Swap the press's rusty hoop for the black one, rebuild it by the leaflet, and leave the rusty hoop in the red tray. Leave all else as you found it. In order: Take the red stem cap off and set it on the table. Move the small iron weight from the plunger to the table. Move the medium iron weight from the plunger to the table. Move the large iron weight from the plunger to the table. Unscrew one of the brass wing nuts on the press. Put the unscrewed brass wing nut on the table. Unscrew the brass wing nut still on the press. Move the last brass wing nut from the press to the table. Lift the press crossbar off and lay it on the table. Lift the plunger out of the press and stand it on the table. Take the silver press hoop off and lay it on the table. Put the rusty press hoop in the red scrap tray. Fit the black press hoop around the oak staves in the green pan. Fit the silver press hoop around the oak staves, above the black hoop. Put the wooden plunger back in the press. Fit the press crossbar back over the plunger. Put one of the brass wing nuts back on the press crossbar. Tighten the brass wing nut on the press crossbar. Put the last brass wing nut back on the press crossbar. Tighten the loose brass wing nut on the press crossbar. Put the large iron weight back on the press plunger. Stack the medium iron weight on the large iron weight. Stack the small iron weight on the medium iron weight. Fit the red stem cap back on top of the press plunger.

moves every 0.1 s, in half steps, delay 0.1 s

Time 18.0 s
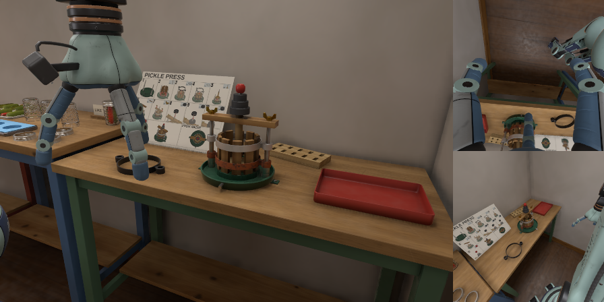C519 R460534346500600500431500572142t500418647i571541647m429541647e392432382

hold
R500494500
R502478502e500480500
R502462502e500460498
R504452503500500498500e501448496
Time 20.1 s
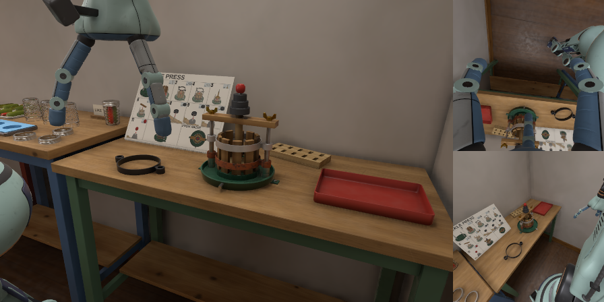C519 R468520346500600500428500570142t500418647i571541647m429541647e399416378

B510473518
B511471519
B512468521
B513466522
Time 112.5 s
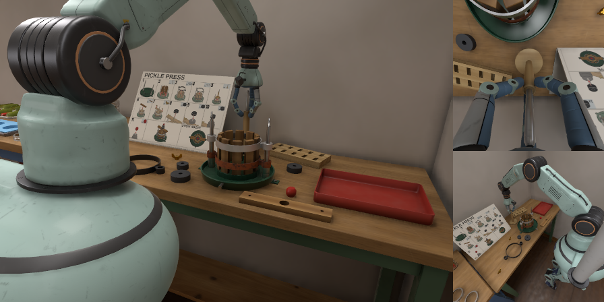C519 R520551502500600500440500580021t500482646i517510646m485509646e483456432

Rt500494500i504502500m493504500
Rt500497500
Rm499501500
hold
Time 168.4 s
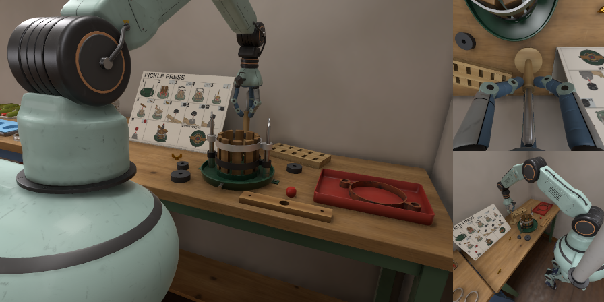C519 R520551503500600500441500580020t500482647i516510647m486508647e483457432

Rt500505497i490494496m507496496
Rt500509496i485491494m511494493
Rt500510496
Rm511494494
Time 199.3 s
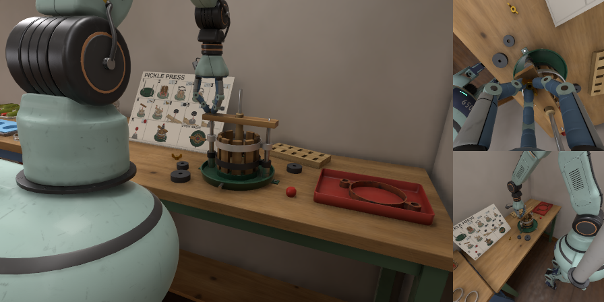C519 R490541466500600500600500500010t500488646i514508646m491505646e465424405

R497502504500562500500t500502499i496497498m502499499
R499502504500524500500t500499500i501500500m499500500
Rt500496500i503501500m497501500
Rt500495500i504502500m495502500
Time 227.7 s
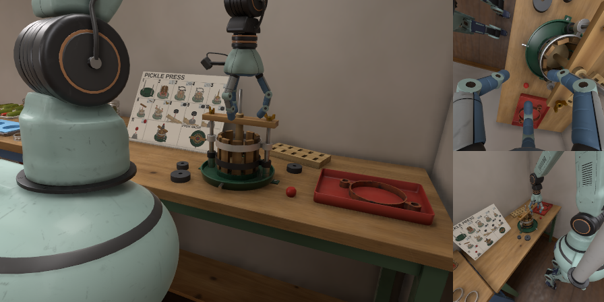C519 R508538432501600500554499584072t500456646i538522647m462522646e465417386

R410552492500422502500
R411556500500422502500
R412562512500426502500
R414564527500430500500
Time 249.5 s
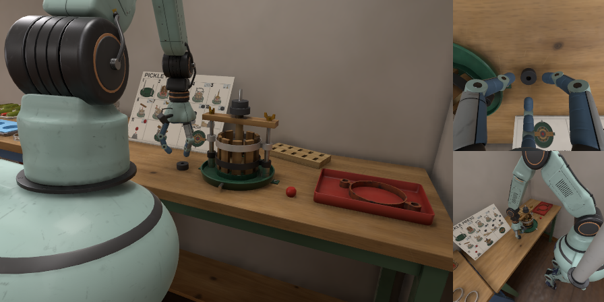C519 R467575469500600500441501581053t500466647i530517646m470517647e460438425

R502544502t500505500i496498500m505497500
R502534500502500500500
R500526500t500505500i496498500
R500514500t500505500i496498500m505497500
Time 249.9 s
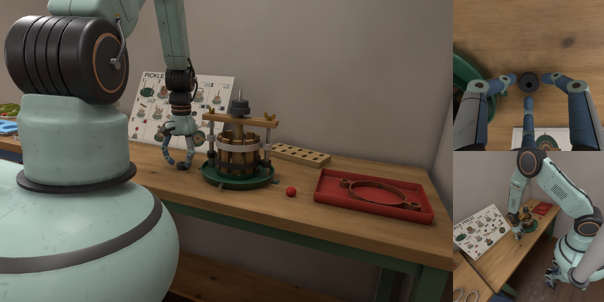C519 R468584470500600499441501581046t500469647i527516646m473515647e461445431

Rt500505500i496498500m505497500
Rt500505500i496498500m505497500
Rt500505500i496498500m505497500
Rt500505500i496497500m501499499
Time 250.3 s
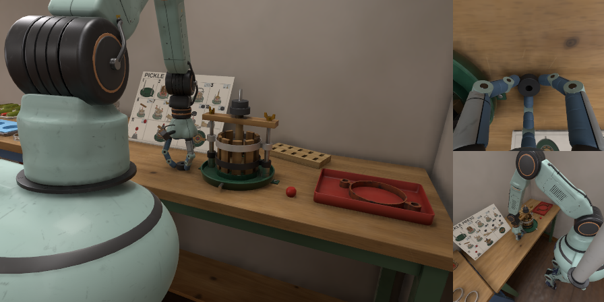C519 R468586470500600500441500581035t500475647i523514646m478513647e462446432

Rt500501500i499499500m503498499
Rt500506497i493496497m509495496
Rt500509496i489493495m514492494
hold
hold
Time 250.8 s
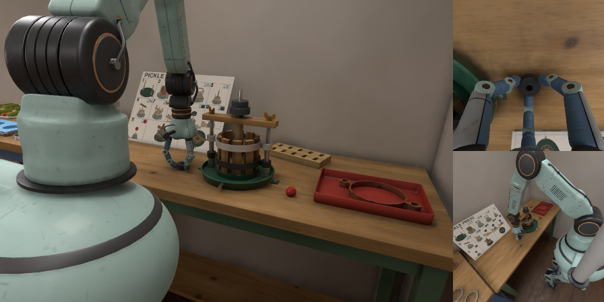C519 R468586470500600500441500581031t500477647i522513646m480512647e462446432

R500484500t500509496i489494495m511494495
R500468500
R500452500i488494495
R500438502
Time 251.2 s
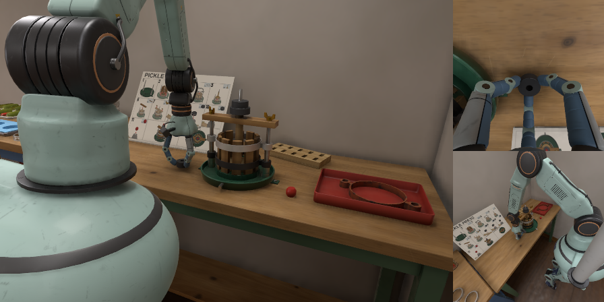C519 R468583470500600500441500581031t500477646i522513646m481511647e461444431

R502418500t500510496i487493494m513492494
R506400499t500511496i485492493m514491493
R513392496t500512495i483491492m516490492
R521390495i484491492m516491492
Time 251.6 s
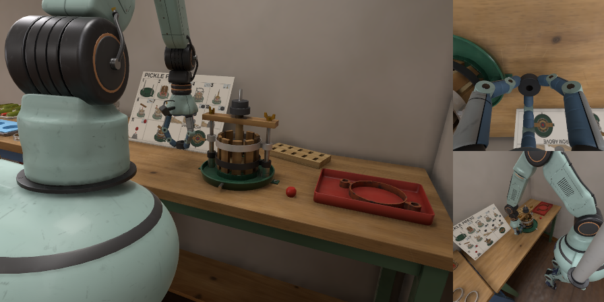C519 R468566470500600500441500581031t500477646i522513646m481511647e459433420

R529390494
R535392493
R542396490
R548400486
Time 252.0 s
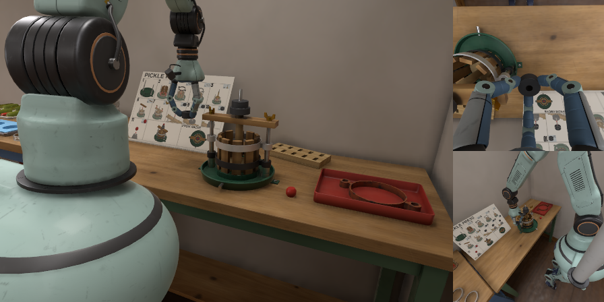C519 R474542468500600500441500581030t500477646i521513646m481511647e459423405

R555404485
R563408484
R571416481
R580426479
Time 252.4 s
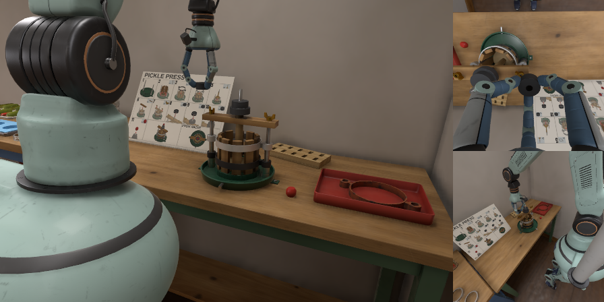C519 R486521465500600500441500581030t500477646i521513646m481511647e459418394

R586446477
R586470477
R569508483
R548540488
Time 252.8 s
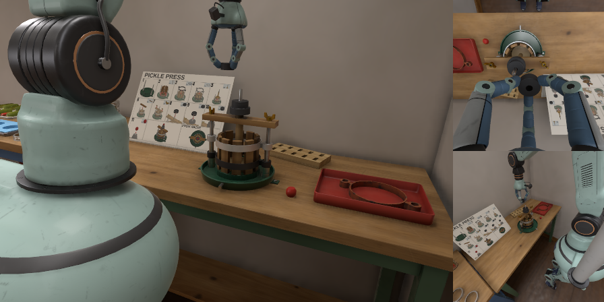C519 R504509460500600500441500581030t500477646i521513646m481511647e463418391

R523550493
R508542497
R502524500
R500508500
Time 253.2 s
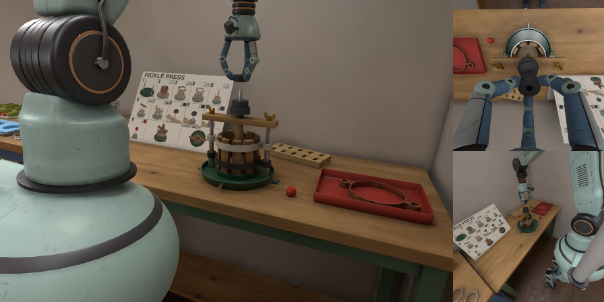C519 R511518459500600500441500581030t500477646i521513646m481511647e467420394

hold
hold
hold
R500506500
R502516500
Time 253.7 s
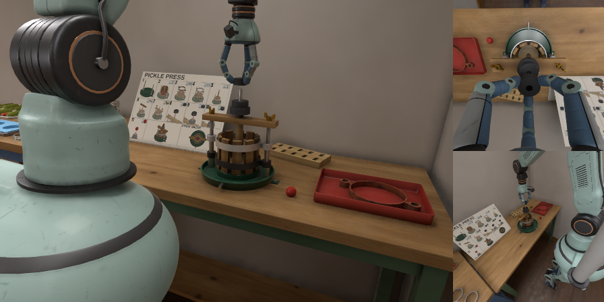C519 R511519459500600500441500581030t500477646i521513646m481511647e467420394

R502520500
R500518500
hold
hold
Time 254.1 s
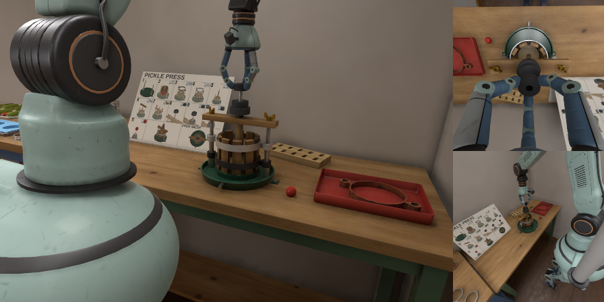C519 R511523459500600500441500581030t500477646i521513646m481511647e468421396

R500500500
hold
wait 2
R500516500
R500530500
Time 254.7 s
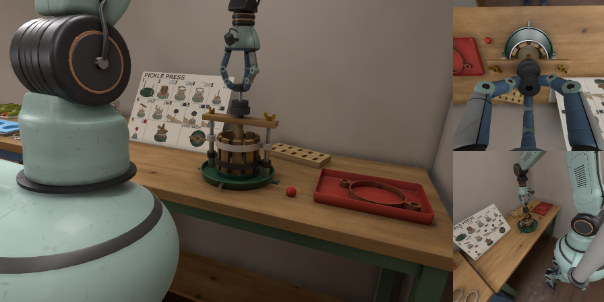C519 R511523459500600500441500581030t500477646i521513646m481511647e468421396

R500530500
R500522500t500509496i488493494m512494494
R500512498t500503499i496498499m504498499
Rt500499500i501501500m499500500
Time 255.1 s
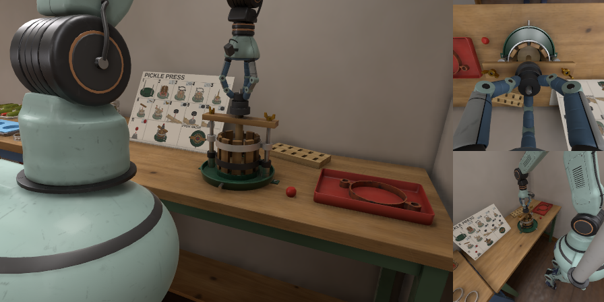C519 R511529459500600500441500581031t500477646i522513646m481511647e469422398

R500500500t500497500i502502500m497501500
Rt500495500i504502500m496502500
Rt500491500i507504500m492505500
Rt500493500i505502500
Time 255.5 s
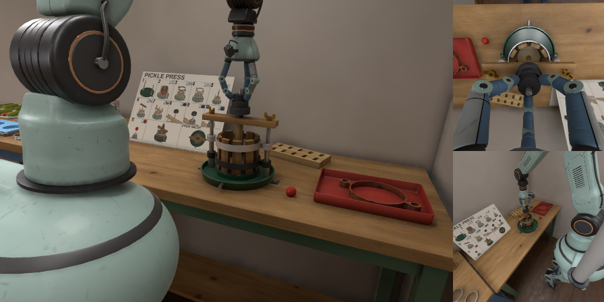C519 R511530459500600500441500581039t500473646i525515646m477513647e469422398

Rt500496500i502501500m496503500
hold
hold
R500486500
R500470500
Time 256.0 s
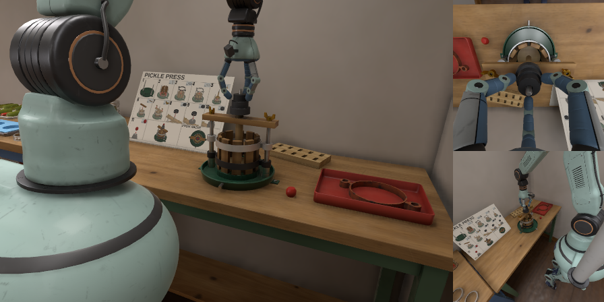C519 R511530459500600500441500581049t500467647i528516646m472516647e469422398

R498456500
R500450498m502499499
R505444495t500504499i495497499m506496498
R510450487t500501500i499500500m501499500
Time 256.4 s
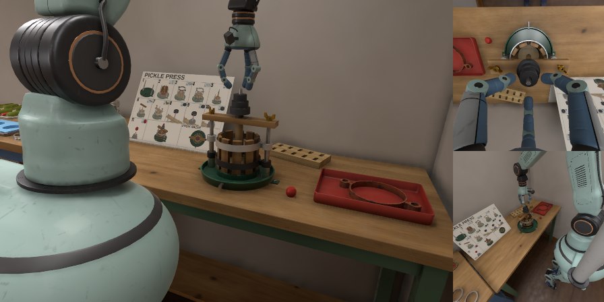C519 R511521459501600500441500581049t500467647i528516646m472516647e467420395

R524472473t500505499i494497499m506497499
R536500457t500500501i501500501m498501501
R548528444
R555550437500498500500
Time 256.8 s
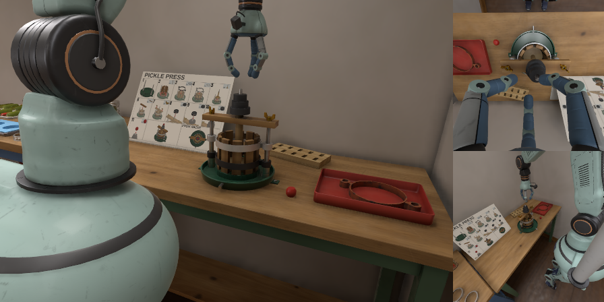C519 R516515453500600500441500581040t500471646i524514646m477514646e467419391

R555564437t500499500i501501500
R553570439500500500500
R548574442
R546578446
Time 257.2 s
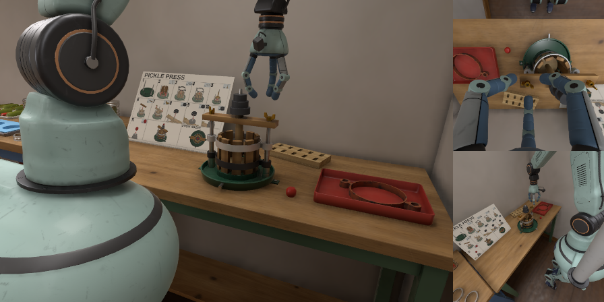C519 R527528439499600500441499580045t500469647i526515647m474515647e473420390

R543584449
R541588451
R536592457
R529594464
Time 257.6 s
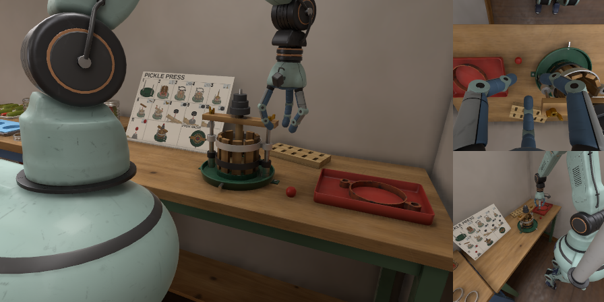C519 R537546428499600500441499580045t500469647i526515647m474515647e484425392

R522586473
R515574482
R507554491
R503534496
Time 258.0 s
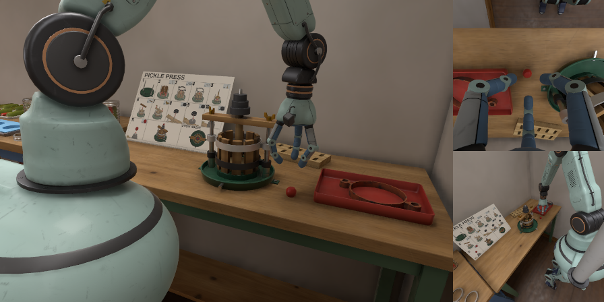C519 R542564422499600500441500580045t500469647i526515647m474515647e496434396

R500516500
hold
hold
hold
